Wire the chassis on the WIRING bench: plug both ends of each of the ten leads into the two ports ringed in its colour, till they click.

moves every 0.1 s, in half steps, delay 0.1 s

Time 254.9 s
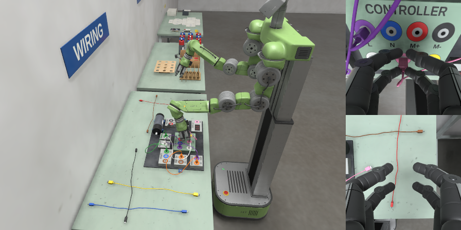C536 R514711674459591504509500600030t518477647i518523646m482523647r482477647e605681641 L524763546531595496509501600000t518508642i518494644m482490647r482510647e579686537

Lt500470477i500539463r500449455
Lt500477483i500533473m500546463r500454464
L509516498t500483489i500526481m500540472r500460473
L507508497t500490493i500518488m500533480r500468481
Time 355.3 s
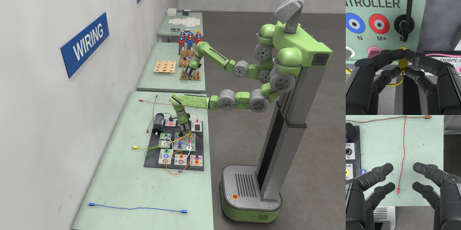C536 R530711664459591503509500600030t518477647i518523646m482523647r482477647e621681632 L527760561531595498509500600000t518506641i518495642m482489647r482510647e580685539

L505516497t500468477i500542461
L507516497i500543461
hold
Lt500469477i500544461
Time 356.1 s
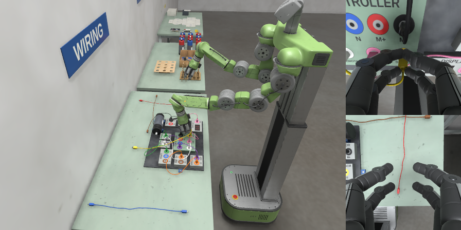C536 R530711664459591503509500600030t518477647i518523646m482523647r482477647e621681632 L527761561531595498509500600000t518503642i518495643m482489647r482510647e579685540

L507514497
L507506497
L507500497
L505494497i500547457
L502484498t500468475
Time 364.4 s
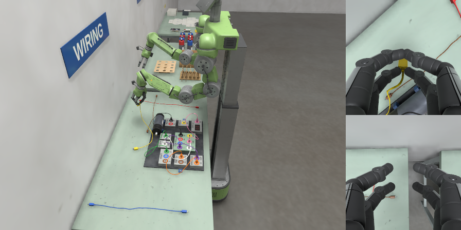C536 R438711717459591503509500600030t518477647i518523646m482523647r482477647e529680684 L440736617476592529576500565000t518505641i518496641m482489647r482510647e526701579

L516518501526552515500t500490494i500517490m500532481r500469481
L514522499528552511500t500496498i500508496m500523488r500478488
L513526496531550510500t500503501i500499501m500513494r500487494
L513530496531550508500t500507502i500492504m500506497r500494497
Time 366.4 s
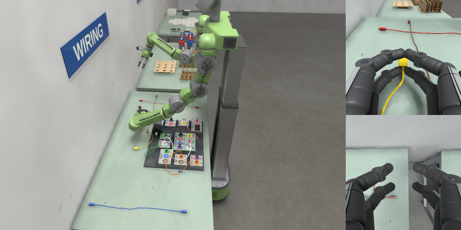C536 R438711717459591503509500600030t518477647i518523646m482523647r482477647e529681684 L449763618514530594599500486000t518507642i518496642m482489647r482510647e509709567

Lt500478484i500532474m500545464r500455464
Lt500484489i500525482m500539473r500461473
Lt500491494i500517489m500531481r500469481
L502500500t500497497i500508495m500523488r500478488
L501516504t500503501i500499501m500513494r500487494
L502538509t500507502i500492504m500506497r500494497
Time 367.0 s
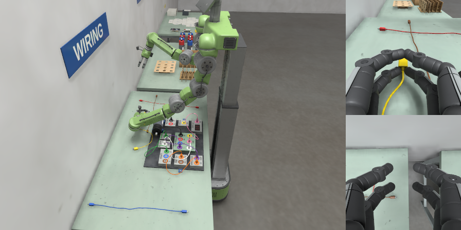C536 R438711717459591503509500600030t518477647i518523646m482523647r482477647e529681684 L449763618514530594599500486000t518507641i518496642m482490647r482510647e509709568

L504540509498498500500t500505502i500493504
L504528503t500499500i500501500m500511495r500489495
L502518500t500480491i500527484m500533480r500467480
L500508498500500500500t500470482i500539469m500544466r500456466
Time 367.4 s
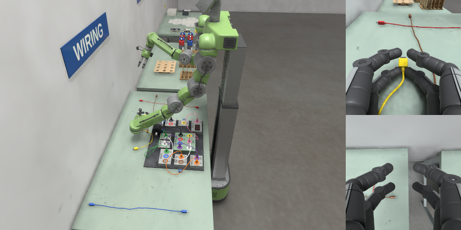C536 R438711717459591503509500600030t518477647i518523646m482523647r482477647e529681684 L449770619513531594599500486006t518512643i518490645m482489647r482510647e506710568

Lt500481489i500527480m500537475r500463475
Lt500501499i500504497m500516491r500484491
Lt500517504i500483505m500495499r500505499
Lt500520504i500478505m500490500r500510500
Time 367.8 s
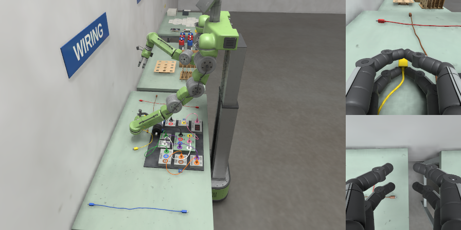C536 R438711717459591503509500600030t518477647i518523646m482523647r482477647e530681684 L449771619513531594599500486000t518506642i518496642m482489647r482510647e504709567

Lt500515504i500481505m500489501r500512501
L502498500t500505502i500492502m500492501r500508501
L502490500t500499500i500499500m500497500r500503500
L502480500t500498500
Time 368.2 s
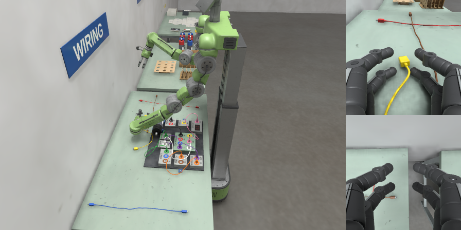C536 R438711717459591503509500600030t518477647i518523646m482523647r482477647e529681684 L449771619513531594599500486033t518525646i518476647m482480647r482520647e504709568

L502462500t500498500i500502500m500501500r500499500
L504450501t500498500e528506503
L502460500i500502500
L502482500t500499500
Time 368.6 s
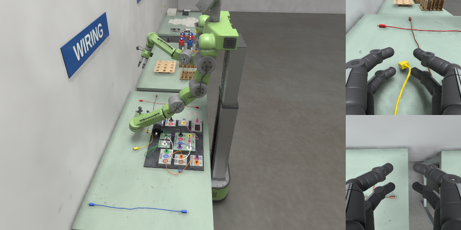C536 R438711717459591503509500600030t518477647i518523646m482523647r482477647e529681684 L449764619513531594599500486029t518522646i518478647m482480647r482520647e509710568

hold
Lt500499501
hold
Lt500499500i500501499
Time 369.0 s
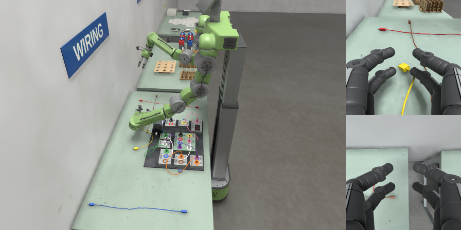C536 R438711717459591503509500600030t518477647i518523646m482523647r482477647e529681684 L449762619513531594599500486027t518521646i518479647m482480647r482520647e510710568

Lt500499500
Li500501500
hold
hold
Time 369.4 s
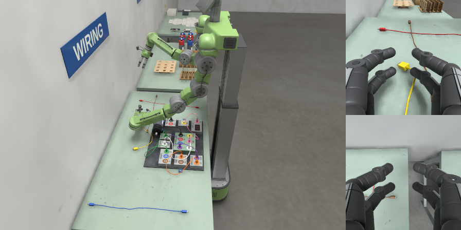C536 R438711717459591503509500600030t518477647i518523646m482523647r482477647e529681684 L449762619513531594599500486024t518520647i518480646m482480647r482520647e510710568

hold
hold
L502498498
hold
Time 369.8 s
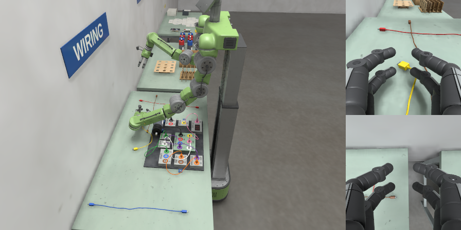C536 R438711717459591503509500600030t518477647i518523646m482523647r482477647e529681684 L449762619513531594599500486024t518520647i518480647m482480647r482520647e510710568

hold
L502470500498498502500t500498500i500502500m500502500r500498500
L502438500496496501500t500496498i500507498m500506498r500494498
L504410501493494503500t500498500i500502500m500501500r500499500
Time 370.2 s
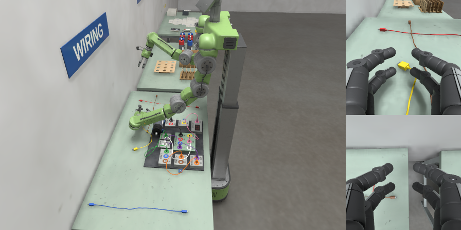C536 R438711717459591503509500600030t518477647i518523646m482523647r482477647e529681684 L449760619513532594599500487023t518520647i518480647m482481647r482519647e511710568

L506402503489492502500
L504420503490492500500t500501501
L502450502492494501500
L500478500496496499500
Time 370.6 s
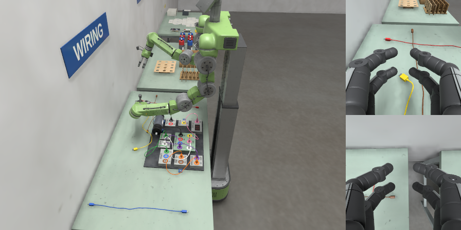C536 R438711717459591503509500600030t518477647i518523646m482523647r482477647e529681684 L449742619507539592600500493019t518518647i518483647m482482646r482518647e521708570

hold
hold
hold
hold
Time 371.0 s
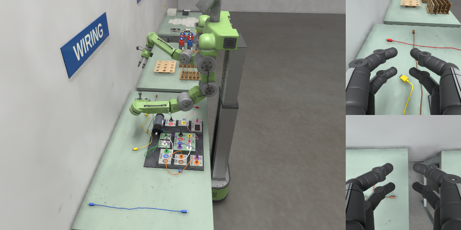C536 R438711717459591503509500600030t518477647i518523646m482523647r482477647e529681684 L448740620505541591600500494019t518518647i518483647m482482646r482518647e522708570

B496505500
B489514500
L505498497 B480524500
B473532500
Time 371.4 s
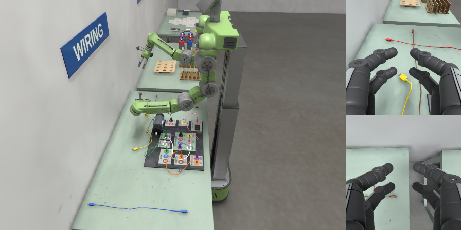C536 R439712715459591503509501600030t518477647i518523646m482523647r482477647e531681681 L450740618505541591600499494019t518518647i518483647m482482646r482518647e524708567

B467539500
B463545500
B460549500
B459550500
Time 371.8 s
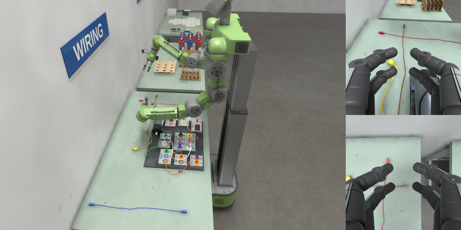C536 R452711697459591503509500600030t518477647i518523646m482523647r482477647e544681664 L463740600505540591600500494019t518518647i518483647m482482646r482518647e536708550

B460549500
B462547500
B465543500
B470536501
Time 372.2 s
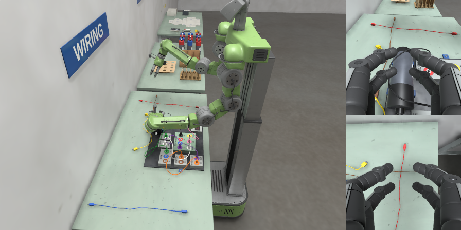C536 R467711674459591504509500600030t518477647i518523646m482523647r482477647e558681642 L478740577505540591600500494019t518518647i518483647m482482646r482518647e551708528

B477528501
B485519500
B493509499
hold
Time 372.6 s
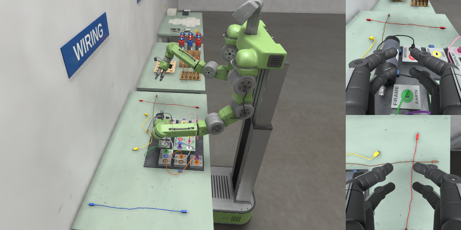C536 R476710660459591504508500600030t518477647i518523646m482523647r482477647e567681628 L487739563505540592600500494019t518518647i518483647m482482646r482518647e560708514

hold
hold
hold
hold
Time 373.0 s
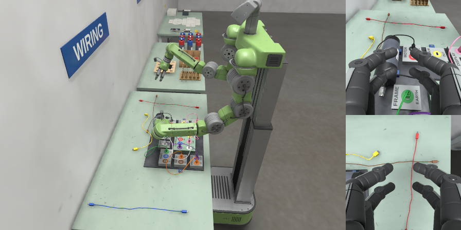C536 R476712661459591503509500600030t518477647i518523646m482523647r482477647e568681628 L487740564505541591600500494019t518518647i518483647m482482646r482518647e560708514

hold
hold
hold
hold
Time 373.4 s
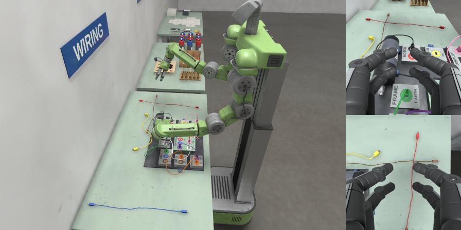C536 R477711660459591504509500600030t518477647i518523646m482523647r482477647e568681628 L488740563505540591600500494019t518518647i518483647m482482646r482518647e561708514

L487486528496490501500t500501500i500498500m500499500r500501500
L473474558490482500500t500505500i500494500m500495500r500505500
L460476584486474499500i500495500
L449488600486470499500
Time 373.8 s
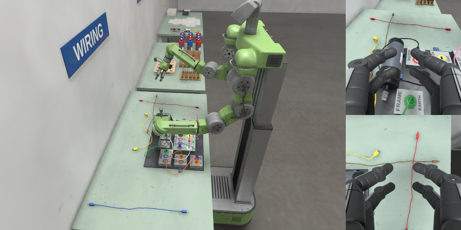C536 R476711660459591503509500600030t518477647i518523646m482523647r482477647e568681628 L484737569500544590600500501023t518520647i518481647m482481646r482519647e562708516

L443500610486470499500
L441512609484470499500
L442526607486470497500
L444534604486470497500
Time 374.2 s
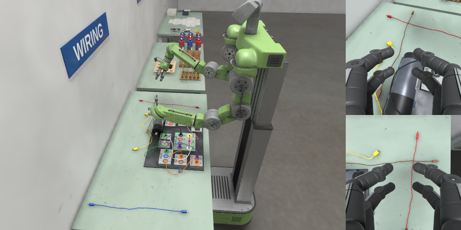C536 R477711660459591504509500600030t518477647i518523646m482523647r482477647e568681628 L474737589485552584598499518029t518523647i518477647m482477647r482523647e558707523

L447544600486472497500
L450552596488472498500
L453566591488474498500
L457572581489476496500
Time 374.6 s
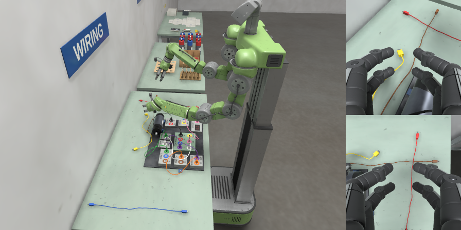C536 R477711660459591504509500600030t518477647i518523646m482523647r482477647e568681628 L459748613469562572592499540030t518523647i518477647m482477647r482523647e549703535

L469558555492482497500
L486536530496488499500
L496516509
L502502500
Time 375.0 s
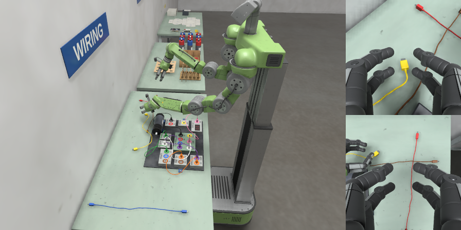C536 R476711661459591503509500600030t518477647i518523646m482523647r482477647e568681628 L452760626462567564586499551030t518523647i518477647m482477647r482523647e540698546

L503498496
hold
hold
hold
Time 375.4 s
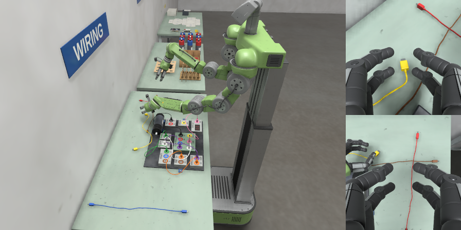C536 R477711660459591503509500600030t518477647i518523646m482523647r482477647e568681628 L452761626461567564585500552030t518523647i518477647m482477647r482523647e539698547

L504504503496488497500t500495500i500505500m500505500r500495500
L505512507494476497500
L506528509494474497500t500499500i500502500m500501500r500498500
L507544507496478497500t500492497i500512496m500511496r500488496
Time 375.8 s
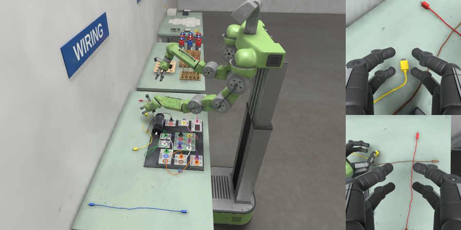C536 R477711661459591503509500600030t518477647i518523646m482523647r482477647e568681628 L452762627457569559581500559023t518519647i518480647m482480647r482520647e540697548

L504536503498486500500t500499500i500501500m500501500r500499500
L502520498
L502506498
L503502496
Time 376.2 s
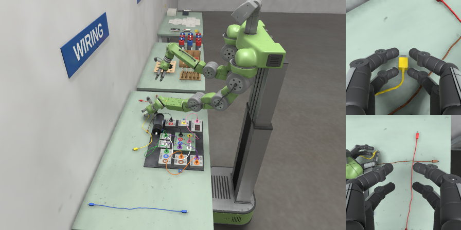C536 R477711661459591503509500600030t518477647i518523646m482523647r482477647e568681628 L452770628452570553574500567016t518517646i518484646m482484646r482516646e540696552

hold
hold
hold
hold
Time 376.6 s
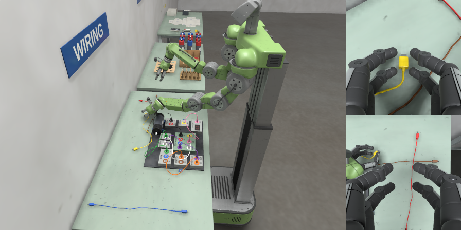C536 R477711660459591503509500600030t518477647i518523646m482523647r482477647e568681628 L452770628452570553574500567019t518518647i518483647m482482646r482518647e540696552

hold
L503496496
hold
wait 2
L502498498t500497500i500503500m500502500r500497500
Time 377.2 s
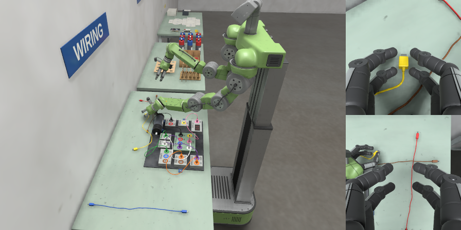C536 R477711661459591503509500600030t518477647i518523646m482523647r482477647e568681628 L452770628452570553574500567019t518518647i518483647m482482646r482518647e540696552

Lt500495500i500505500m500505500r500495500
Lt500495500i500505500r500495500
Lt500495500i500505500m500505500r500495500
Lt500495500i500505500m500505500r500495500
Lt500495500i500506500m500505500r500495500
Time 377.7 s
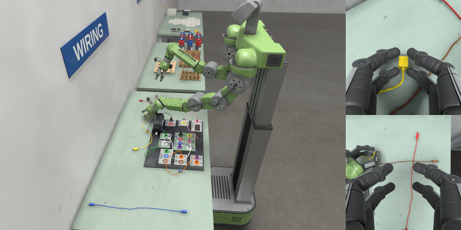C536 R477711661459591503509500600030t518477647i518523646m482523647r482477647e568681628 L452770628452570553574500567008t518512647i518488647m482487646r482513647e540696552

Lt500495500i500506500m500505500r500495500
Lt500497500i500503500m500501500r500499500
Lt500491495i500514492m500515492r500484492
Lt500478485i500533477m500534477r500465477
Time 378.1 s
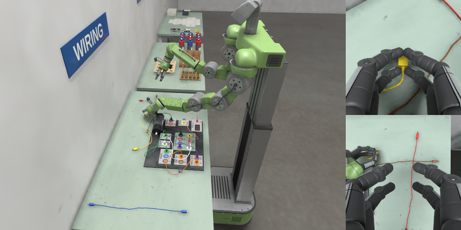C536 R477711661459591503509500600030t518477647i518523646m482523647r482477647e568681628 L452770628452570553574500567000t518507647i518493647m482489647r482510648e540696552

Lt500473481i500538470m500541470r500459469
Lt500480487i500529480m500534478r500466477
Lt500488493i500520488m500526486r500474485
L503498496502500500500t500495496i500510494m500516492r500483491
L505502495511500508500t500502500i500500499m500506497r500493497
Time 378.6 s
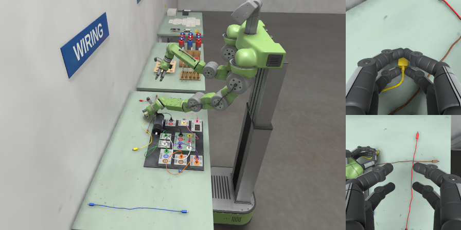C536 R477711661459591503509500600030t518477647i518523646m482523647r482477647e568681628 L452770628452570553574500567000t518505645i518495645m482489647r482510647e540696552

L507504495521500518500t500502500i500499500r500494497
L507506493526500523500i500499500
L506504491524500523500m500506498
L506506489514500515500t500485492i500521488m500526486r500473485
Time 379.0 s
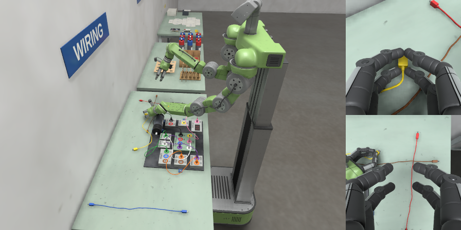C536 R477711661459591503509500600030t518477647i518523646m482523647r482477647e568681628 L453771628445558561574499567000t518508645i518493645m482489647r482510647e544703548

Lt500472480i500538469m500544467r500456466
Lt500469476i500541462m500549458r500451457
L510508488506504503500t500476482i500534472m500544467r500456466
Lt500482488i500527481m500537475r500463474
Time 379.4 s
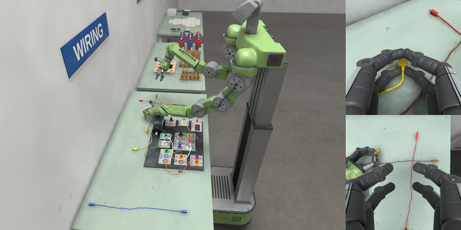C536 R477711661459591503509500600030t518477647i518523646m482523647r482477647e568681628 L452770628441553562573501569000t518505643i518496643m482489647r482510647e545705548

L512506488t500489492i500519488m500530482r500470482
Lt500495496i500510494m500521489r500479489
Lt500502500i500499500m500511495r500489495
Lt500505502i500494503m500506498r500494498
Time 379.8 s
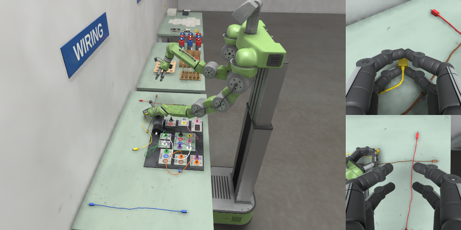C536 R477711661459591503509500600030t518477647i518523646m482523647r482477647e568681628 L451770628441553561572500569000t518507643i518496643m482489647r482510647e545704548

Li500494503
Lt500494497i500509496m500518492r500482491
Lt500476486i500532478m500538475r500462474
Lt500465474i500544458m500551454r500449453
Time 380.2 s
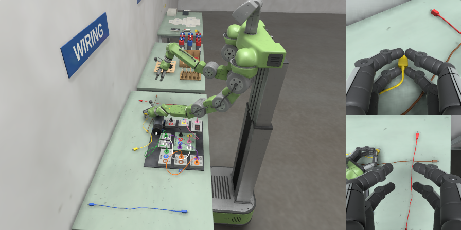C536 R477711661459591503509500600030t518477647i518523646m482523647r482477647e568681628 L451770628441553561572500569000t518507643i518495643m482489647r482510647e545704548

Lt500471479i500538465m500549458r500451457
Lt500478485i500532475m500543467r500456466
Lt500484490i500525483m500537476r500463475
L515498486t500491494i500517490m500529483r500471483
L515490486t500497498i500508496m500520490r500480490
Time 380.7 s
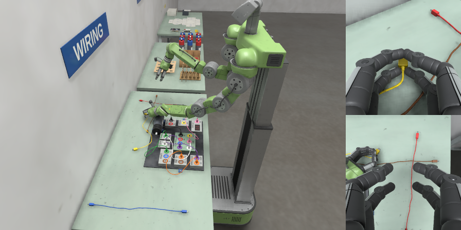C536 R477711661459591503509500600030t518477647i518523646m482523647r482477647e568681628 L451770628441553561572500569000t518505642i518496643m482489647r482510647e545704548

L515472486t500504501i500498501m500510496r500489495
L515456486t500506502i500493503m500506498r500494497
L512448488502510500500
L507448495499516496500t500497499i500504498m500513494r500487494
